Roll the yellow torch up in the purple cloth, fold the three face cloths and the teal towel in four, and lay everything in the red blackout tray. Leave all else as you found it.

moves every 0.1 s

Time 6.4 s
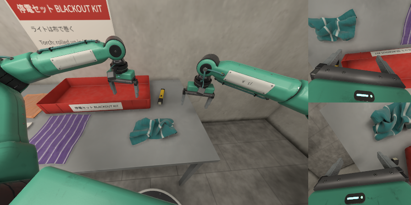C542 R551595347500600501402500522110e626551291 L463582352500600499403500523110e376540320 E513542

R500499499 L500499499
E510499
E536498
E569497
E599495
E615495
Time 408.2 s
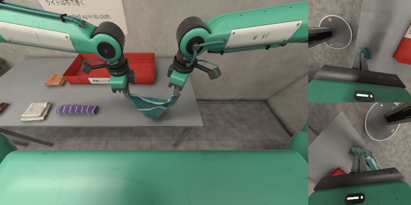C556 R522582316499600500455500411003e614517309 L471585316500600500500500600002e380513305 E500555

R503469481499501499500e504482489 L502467480
R503470481e503484489 L502468479500500500500
R503470480e504485488 L502468479
R503469480 L503467480
R503469481 L503467480
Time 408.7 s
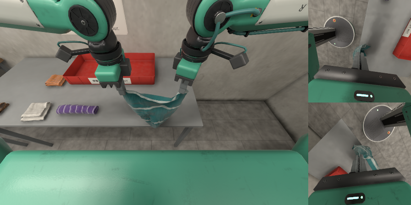C556 R523566307500600500454500411003e616508303 L472568306500600500500500600002e379504299 E500555

R503472483500501500500 L502470481
R502475484 L501473483e501487489
R502481487 L501479486
R501486491 L501485490
R501492495 L501492494
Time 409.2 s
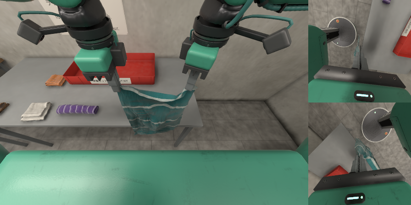C555 R524555300500600500453500412003e617503298 L472556298500600500500500600002e380498295 E500555

hold
hold
hold
hold
hold
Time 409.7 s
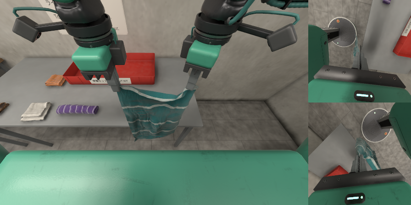C556 R525554299500600500453500412003e617503298 L472555298500600500500500600002e380498294 E500555

R499500498
L499500499
hold
hold
R500499499
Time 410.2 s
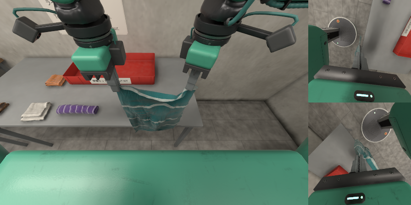C556 R524554299500600500453500412003e617503298 L472555298500600500500500600002e380498294 E500555

hold
hold
hold
hold
hold
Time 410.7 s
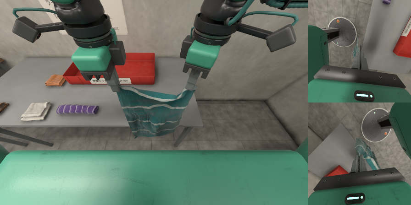C556 R524554299500600500453500412003e617503298 L472555298500600500500500600002e380498294 E500555

hold
hold
hold
hold
hold
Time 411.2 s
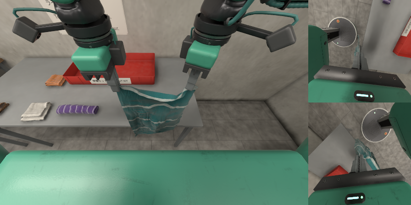C556 R524554299500600500453500412003e617503298 L472555298500600500500500600002e380498294 E500555

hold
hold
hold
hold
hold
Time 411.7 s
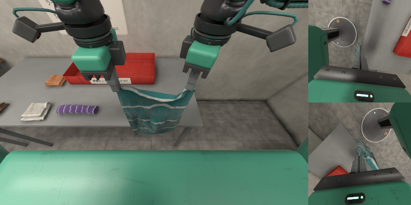C556 R524554299500600500453500412003e617503298 L472555298500600500500500600002e380498294 E500555

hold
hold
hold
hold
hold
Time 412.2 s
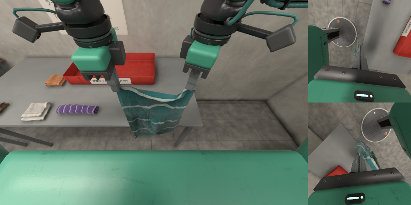C556 R524554299500600500453500412003e617503298 L472555298500600500500500600002e380498294 E500555

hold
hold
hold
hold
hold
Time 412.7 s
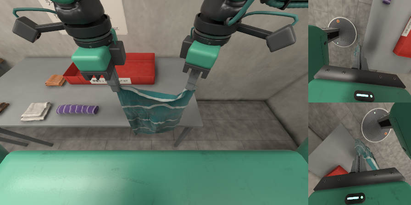C556 R524554299500600500453500412003e617503298 L472555298500600500500500600002e380498294 E500555

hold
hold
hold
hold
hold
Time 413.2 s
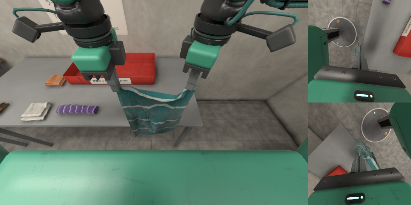C556 R524554299500600500453500412003e617503298 L472555298500600500500500600002e380498294 E500555

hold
R501507500e502501500 L499507499
R503516501 L497516500
R506526502 L495526502
R507532504 L495532503e496513508
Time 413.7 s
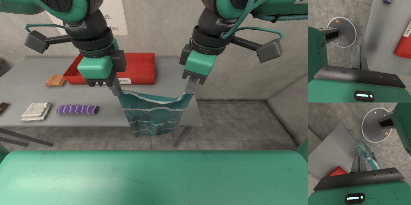C556 R525561300500600500453500412003e618506299 L471561298500600500500500600002e379501296 E500555

R506535504 L495536503e497514509
R504535503 L496535503e499514510
R503536503 L497535503e500516512
R502535504 L499535503e502516513
R501535505 L499536505e503517514
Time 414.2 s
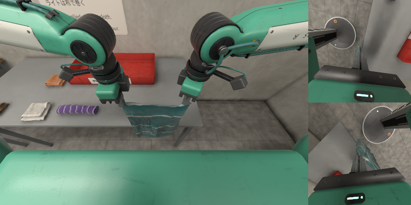C556 R528580303500600500453500412003e620515304 L469581300500600500500500600002e378508301 E500555

R501535507 L499535507e503518514
R500534511 L499533511e503518513
R500532515501501500500 L499532515
R500528519501502500500e499515508 L499529519
R500526522500502500500 L500526522
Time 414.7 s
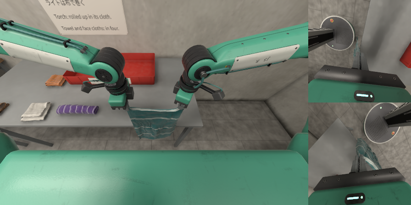C556 R528596309500600500452500412003e619524309 L469597306500600500500500600002e380518308 E500555

R500524525500502500500 L500523526
R500522527500502500500 L499521528
R500520529501503500500 L499520529
R500518530501503500500e495511507 L500518530e505511508
R500515532501503500500e494509507 L500515531e506508507
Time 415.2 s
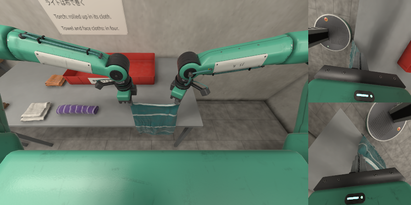C556 R528609325500600500448500414003e617532313 L469610322500600499500501600002e381526312 E500555

R500512533500504500500e493509507 L500512533
R500509534500505500500e492508507 L499509534
R500507535501505500500 L499506535
R500504535501505500500 L499503535
R499501535501505500500 L500500535
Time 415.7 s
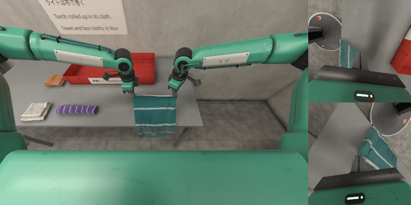C556 R528614341500600500442500418003e614535316 L469615339500600500500500600002e384530315 E500555

R499499536501506500500 L500499535
R500499536501506500500 L500499536e512503508
R500498535500506500500 L500498536
R500497535500506500500e484501509 L500497535
R500497536501506500500 L499496535
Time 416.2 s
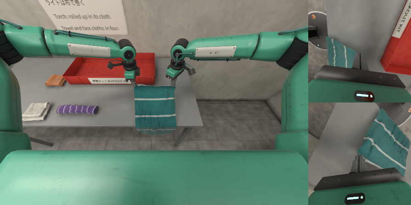C556 R528614362500600499433499425003e608537320 L469615360500600500500500600002e389532319 E500555

R499496536501506500500 L499496535
R500495535501507500500 L500495535
R500494535501507500500 L500494535e519504510
R500494535500506500500 L499493535e520503510
R500494535500506500500 L500493534e520506510
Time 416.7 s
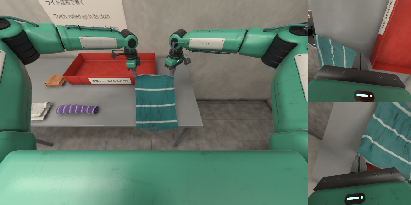C556 R528612382500600499425499434003e599539324 L469612379500600500500500600002e397534323 E500555

R500493532501506500500 L500493532e520508510
R500494528501506500500 L500494528e520506509
R500495522501504500500 L500495521
R500496515501503500500 L500496515
R500497507 L500497507
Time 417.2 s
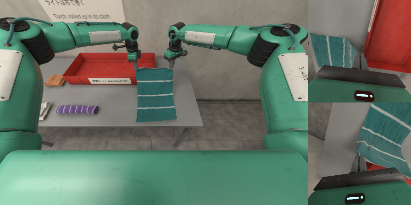C556 R528610395499600500420499440003e591540327 L469611392500600500500500600002e405537326 E500555

hold
L499499499
hold
R500499499
hold
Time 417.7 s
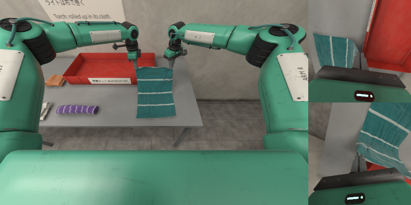C556 R528609396499600500419500441003e590540327 L469610394500600500500500600002e405537327 E500555

hold
hold
hold
hold
hold
